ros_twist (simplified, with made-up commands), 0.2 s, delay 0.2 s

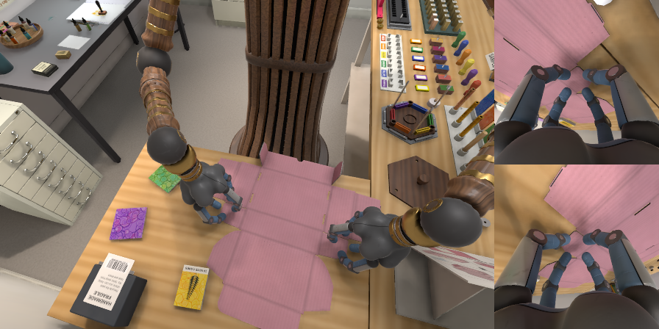R 611 -65 34, 3 35 -94, 7 93 35, 40, tips 0 -30 179, 30 0 179, 0 29 179, -29 0 179. L 637 279 34, -3 -36 -93, 7 93 -36, 39, tips 0 30 179, 30 0 179, 0 -29 179, -29 0 179. Base. Camera 863 107 728, -50 -18 -85, -26 96 -5

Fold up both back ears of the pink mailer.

right_twist: {linear: {x: 0.002, y: 0.022, z: 0.025}, angular: {x: 0.04, y: 0.00, z: 0.00}}
right_gripper: {position: 0.040}
right_thumb: {thumb_x: 0.000, thumb_y: 0.000, thumb_z: 0.000}
right_index: {index_x: 0.000, index_y: 0.000, index_z: 0.000}
right_middle: {middle_x: 0.000, middle_y: 0.000, middle_z: 0.000}
right_ring: {ring_x: 0.000, ring_y: 0.000, ring_z: 0.000}
left_twist: {linear: {x: 0.001, y: -0.020, z: 0.027}, angular: {x: -0.03, y: -0.01, z: 0.00}}
left_gripper: {position: 0.039}
left_thumb: {thumb_x: 0.000, thumb_y: 0.000, thumb_z: 0.000}
left_index: {index_x: 0.000, index_y: 0.000, index_z: 0.000}
left_middle: {middle_x: 0.000, middle_y: 0.000, middle_z: 0.000}
left_ring: {ring_x: 0.000, ring_y: 0.000, ring_z: 0.000}
cmd_vel: {linear: {x: 0.000, y: 0.000}, angular: {z: 0.00}}
